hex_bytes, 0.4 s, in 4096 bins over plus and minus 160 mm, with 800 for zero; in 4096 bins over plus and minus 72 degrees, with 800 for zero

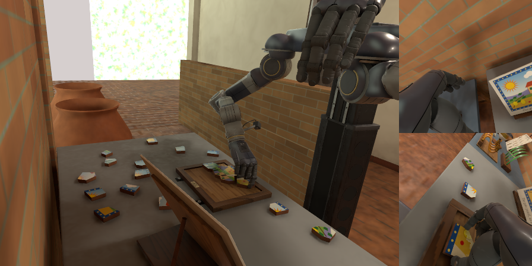R 182 445 838, 0 100 0, 40 0 -92, 33, tips 15 13 124, 16 76 125, 7 45 63, -10 43 56, -22 41 51. L 182 32 406, 0 100 0, 68 0 73, 96, tips 15 12 123, 21 -106 124, 4 -106 125, -13 -107 122, -28 -104 102. Base. Camera 475, 2 32 95, 100 -6 0

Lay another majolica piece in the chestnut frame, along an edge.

8038038058167FF800A417F37168187E98D981B800800800800800800800800800800800800800800800000800800800800800800800800800800800800800800800800800800
